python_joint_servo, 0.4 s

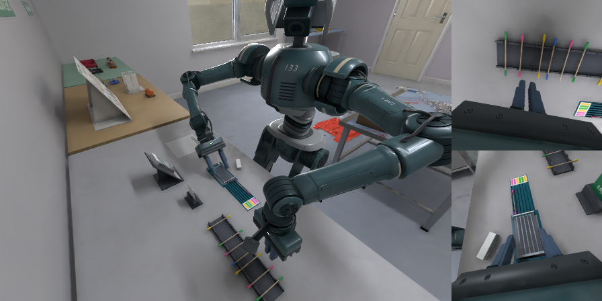R joints 75 38 -100 106 -85 35 -33, 406 11 26, -1 69 -72, 100 1 0, 51. L joints 96 60 -111 87 -86 74 19, 491 381 51, 0 -1 -100, -12 -99 1, 9. Torso joints 442. Base. Camera 718 544 558, -44 -68 -58, -83 56 -4
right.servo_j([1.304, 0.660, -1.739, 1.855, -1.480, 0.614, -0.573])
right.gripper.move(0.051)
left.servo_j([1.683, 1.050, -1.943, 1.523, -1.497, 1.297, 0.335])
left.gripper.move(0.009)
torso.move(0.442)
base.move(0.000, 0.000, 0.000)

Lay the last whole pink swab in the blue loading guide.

right.servo_j([1.323, 0.696, -1.735, 1.885, -1.474, 0.633, -0.567])
right.gripper.move(0.043)
left.servo_j([1.679, 1.053, -1.937, 1.476, -1.497, 1.297, 0.397])
torso.move(0.443)
